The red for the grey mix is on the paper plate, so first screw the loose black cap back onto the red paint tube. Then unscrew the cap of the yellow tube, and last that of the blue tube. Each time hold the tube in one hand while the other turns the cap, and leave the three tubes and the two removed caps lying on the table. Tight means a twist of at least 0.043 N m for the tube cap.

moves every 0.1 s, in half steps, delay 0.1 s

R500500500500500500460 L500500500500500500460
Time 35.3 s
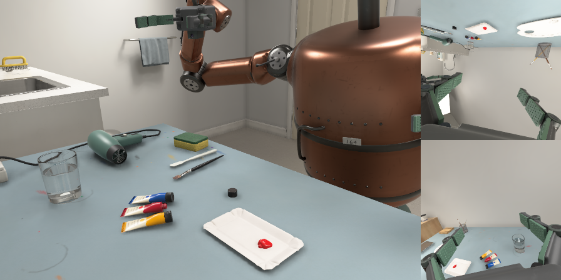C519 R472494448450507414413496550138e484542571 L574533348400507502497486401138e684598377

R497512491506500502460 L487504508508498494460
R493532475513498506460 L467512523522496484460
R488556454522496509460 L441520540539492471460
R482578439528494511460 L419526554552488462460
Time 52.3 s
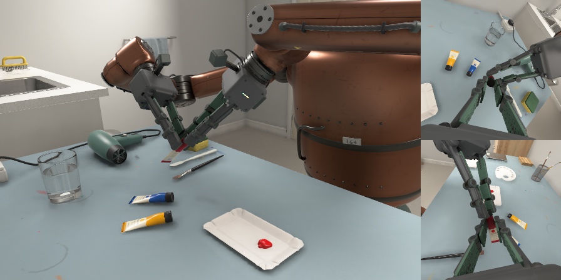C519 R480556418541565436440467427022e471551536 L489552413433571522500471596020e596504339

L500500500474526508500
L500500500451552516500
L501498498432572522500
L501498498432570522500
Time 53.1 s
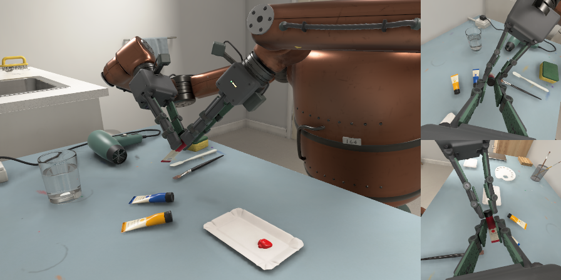C519 R480556418541565436440467428022e471551537 L489552413433571521545516588021e597503339

hold
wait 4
L502498501500502500514
hold
hold
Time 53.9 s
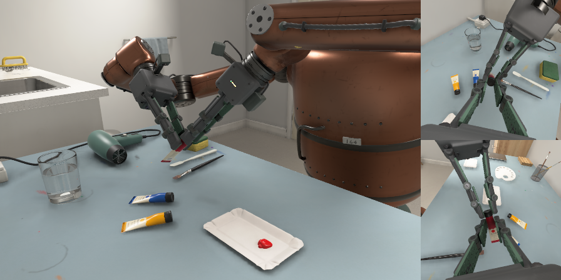C519 R480556418541565436440467427022e471551536 L489551413433571522546516587025e597503339

hold
hold
hold
L509490499
L521474492497502501500
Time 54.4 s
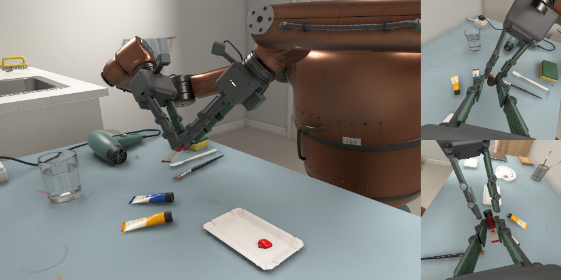C519 R480556418542565436440467427022e471551536 L489551413433571522546516587034e597503339

R498502493504496508500 L531462489497504503500
R490510478513490519500 L533464490495506503500
R480520458524480531500 L523476493497506501500
R470530442534472543500 L512486495498504499500
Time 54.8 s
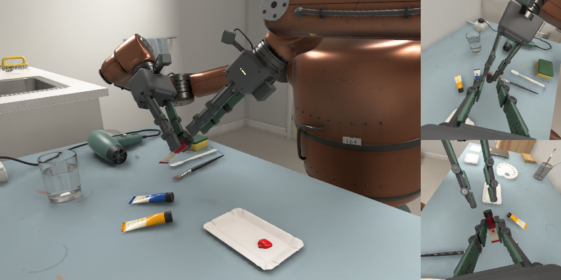C519 R479558415539572443447467422022e469547529 L494545411433570522548519585034e603500337

R465534434541464549500
R462536429544460552500 L502498501
R462536429547460549500
R463538431546460545500
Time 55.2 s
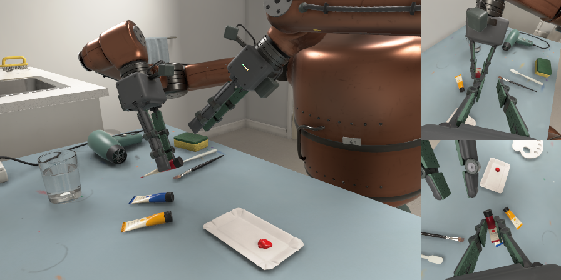C519 R473564404528591469473476407022e466537509 L495545411433571522549519585034e603500337

R467540441542464539500
R475546454534470530500
R483552469523480520500
R492556485
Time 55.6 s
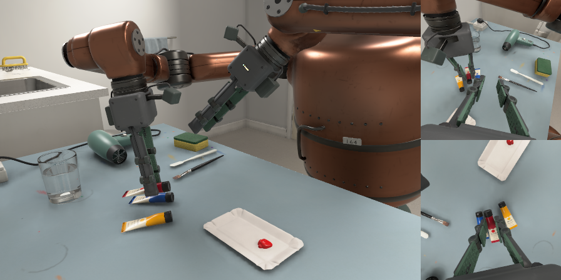C519 R467571394511599497496498400022e472526481 L495545411433571522549519585034e603500337

R495548496
R499534502
R499516502
hold
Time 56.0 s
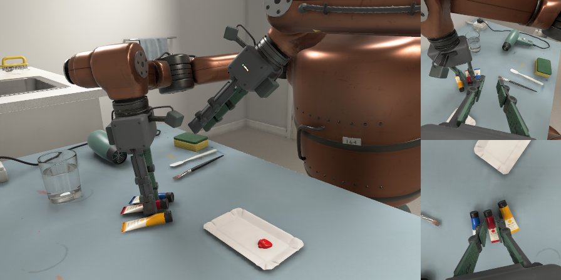C519 R467579393508600500499500400022e474528477 L495545411433571523549519585034e603500337

R500502500500500500510
R500500500500500500508
hold
hold
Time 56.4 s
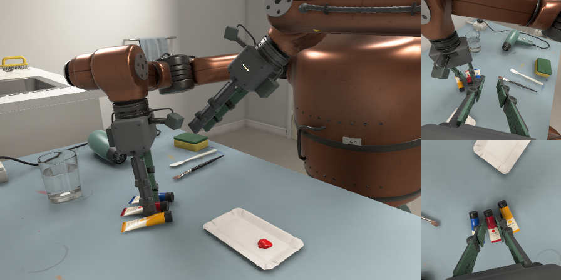C519 R467580393508600500499500400030e474529477 L495545411433571523549519585034e603500337

R502490501
R502476501
R504462495500496500500
R505452485500492500500
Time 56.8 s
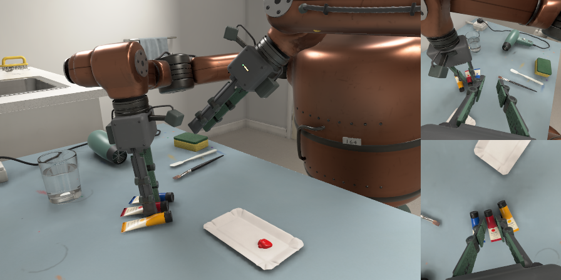C519 R467578393508600500499500400030e474528477 L495545411433571523549519585034e603500337

R510456470500486500500
R513468454500480500500
R515482448500478500500
R512492456500480500500
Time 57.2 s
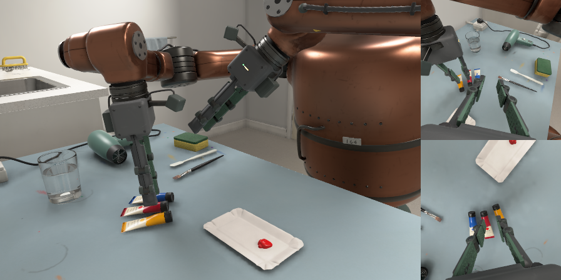C519 R468571387509600501508500400030e476523471 L495545411433571523549519585034e603500337

R507496471500488500500
hold
hold
hold
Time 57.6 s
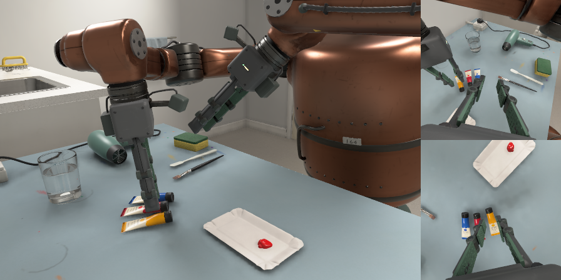C519 R470570382509600502516500401030e481521464 L495545411433571523549519585034e603500337

R500514500
R500530500
R500546500
R500548500
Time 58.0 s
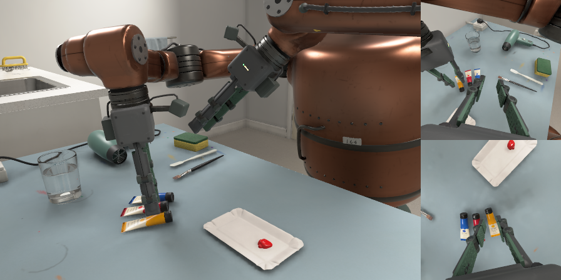C519 R469573382509600502516500401030e481522464 L495545411433571523549519585034e603500337

R501538503
R502524501
R502512501
R500504500500500500488
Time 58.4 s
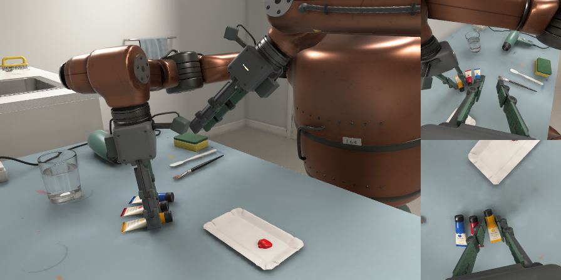C519 R469580382509600502516500401030e480526465 L495545411433571523549519585034e603500337

hold
hold
hold
hold
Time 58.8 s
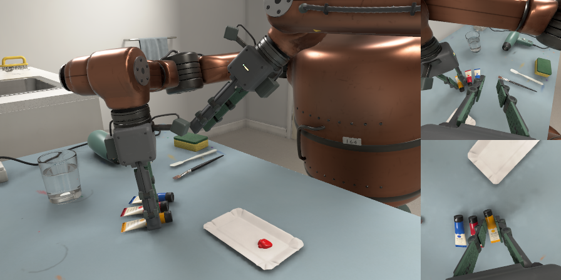C519 R469580382509600502516500401023e480526465 L495545411433571523549519585034e603500337

hold
R502494501
R502482501
R501464503498500499500
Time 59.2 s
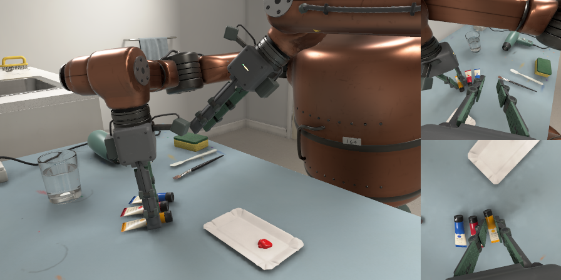C519 R470580382509600502516500401022e480526465 L495545411433571523549519585034e603500337

R503448511495506496500
R505440523488512492500
R513444544478526484500e453520588
R519452565470536476500
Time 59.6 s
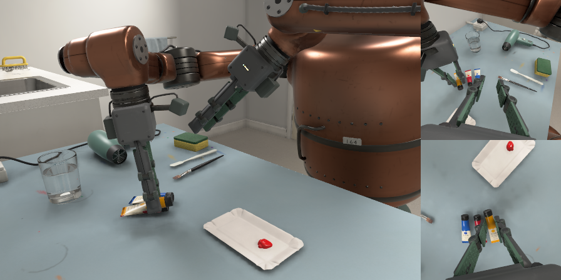C519 R471570385512599494509493401022e476524472 L495545411433571523549519585034e603500337

R523458583463546465500
R527462593459550457500
R529462598459550451500
R529464598460548447500
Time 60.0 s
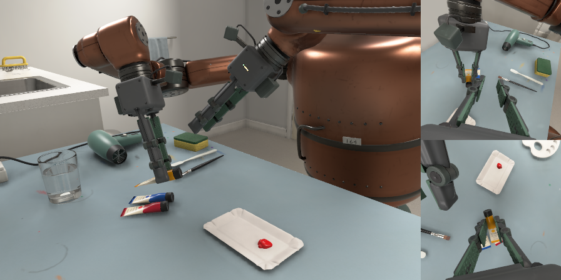C519 R474564398525592469480473406022e468533494 L495545411433571523549519585034e603500337

R529464593465544446500
R525468584468538450500
R519476565478528459500
R513484544484518472500
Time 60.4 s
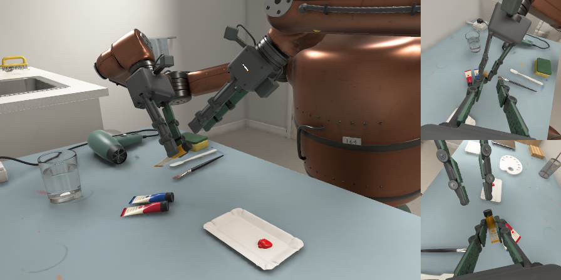C519 R479558414538572442448465422022e468546526 L495545411433571523549519585034e603500337

R508492521492508485500
R504496508
R502498501499500497500
hold
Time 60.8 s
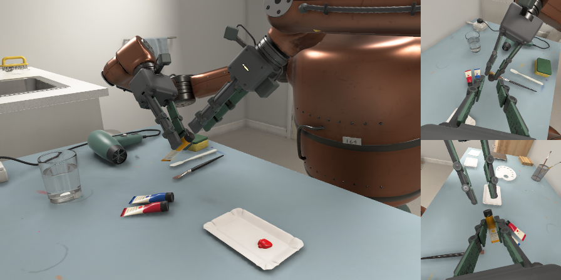C519 R480556418541565436440467427022e471551536 L495545411433571523549519585034e603500337

hold
L492508504
L483518507497498501500e480496508
L474528510
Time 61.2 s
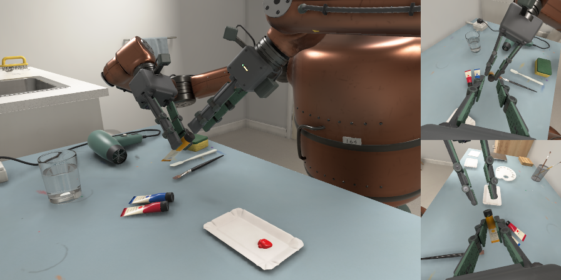C519 R480556418542565436440467427022e471551536 L494546411433571522549519585034e602500338

L473528512
L478522510
L485514506
hold
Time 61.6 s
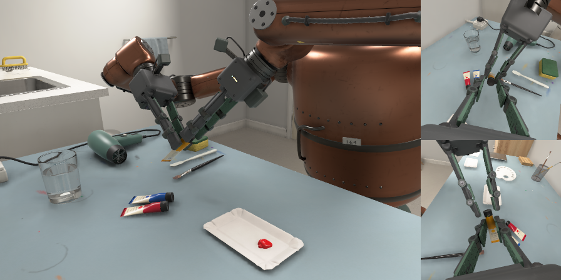C519 R480556418542565436440467427022e471551536 L490550413433571521548520585034e598501339

L497502501
hold
L500500500499500502480
hold
hold
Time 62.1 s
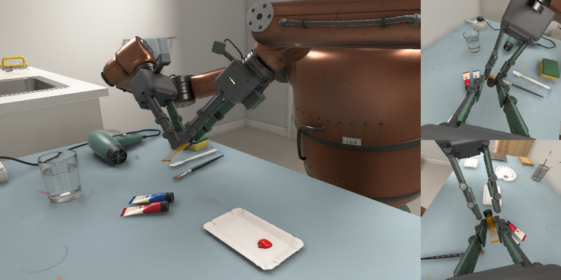C519 R480556418542565436440467427022e471551536 L489551413432570521548521585030e597502339

hold
hold
hold
L502498501515484494493
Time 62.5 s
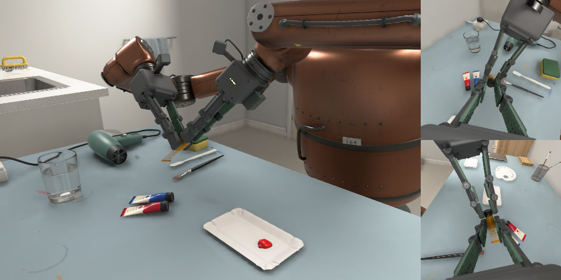C519 R480556418542565436440467427022e471551536 L489551413432570521548521585020e597502339

L502498501542458486500
L502498501566432479500
L501500498577420477504
L501498498580418475500
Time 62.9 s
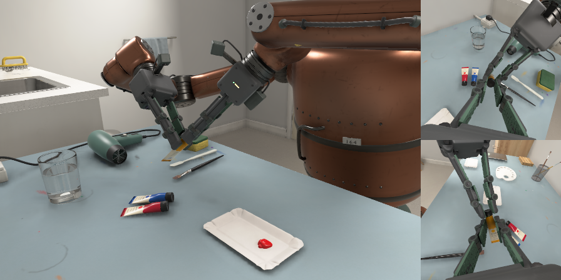C519 R480556418542565436440467427022e471551536 L489551413432571521523493597020e596503339

L502498501580418475500e501512496
L502498501580416475500
L502498501580416475500
L502498501581416476500
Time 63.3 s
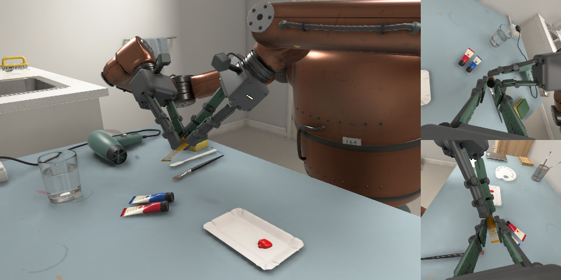C519 R480556418542565436440467427022e471551536 L489551413433571521471448581020e596506339

L500498500581416476500e501512496
L500498500580416475500
L502498501579418477500
L502498501579418477500
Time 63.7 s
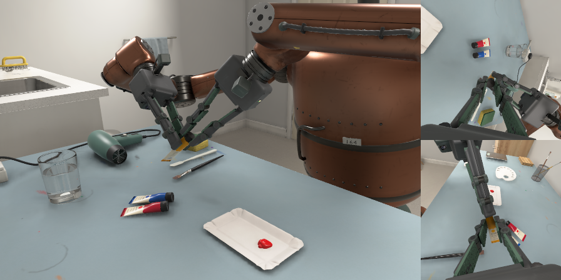C519 R480556418542565436440467427022e471551536 L489551413433571521436430531020e596507338

L502498501579418477500
L500498500566432479500
L499498502540458488500
R500500500500500500510 L500498500516484497500
